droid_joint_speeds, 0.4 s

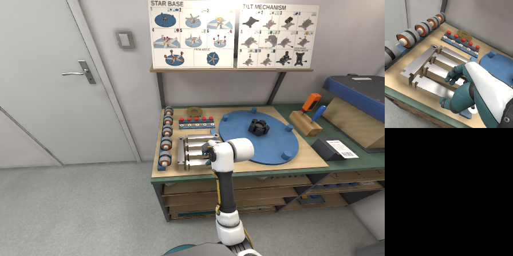R joints 19 -3 127 6 -99 14, 481 -178 86, 3 28 -96, 99 -11 0, 38, tips 15 20 124, 24 73 125, 6 74 125, -10 40 66, -21 39 60. Torso joints 245. Base. Head -13 35. Camera 138 -22 608, 72 -18 -67, -22 -98 3

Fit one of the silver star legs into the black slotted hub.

[-0.15, 0.38, 0.04, 0.61, 0.28, 0.46, 0.60, 0.000, 0.000, 0.000, 0.000, 0.000, 0.000, 0.000, 0.000, 0.000, 0.000, 0.000, 0.000, 0.000, 0.000, 0.000, 0.000, 0.000, 0.000, 0.000, 0.00, 0.00]
